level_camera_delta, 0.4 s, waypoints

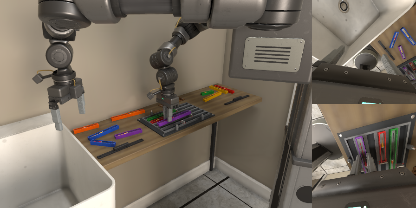R 45 554 1082, 2 100 2, -61 0 80, 17. L -281 372 739, 0 100 0, 33 0 94, 110. Base. Camera 597, -1 41 91, 100 2 0

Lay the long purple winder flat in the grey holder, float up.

R501504501500500500493 L500500500 B500500500
